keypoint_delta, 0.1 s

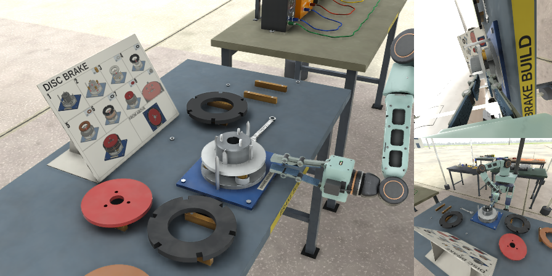R 169 696 963, -91 -2 41, -1 100 1, 20. Base. Camera 758, -1 53 84, 100 3 0

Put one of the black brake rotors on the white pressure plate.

R506471498500500499500500499 B500500500
